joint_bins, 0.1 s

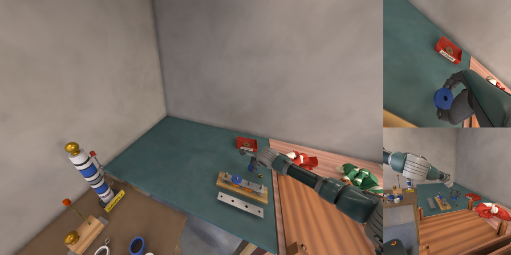R joints 59 60 -76 86 41 -56 65, 610 -366 842, 0 0 -100, 91 -42 -1, 44, tips 15 15 124, 24 74 125, 6 74 125, -10 40 60, -21 39 54. Torso joints 715. Base. Camera 142 -7 1454, 82 -1 -57, -2 -100 0

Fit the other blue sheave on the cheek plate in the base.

135 135 123 142 130 121 134 77 128 128 128 128 128 128 128 128 128 128 129 127 127 128 126 127 128 128 128
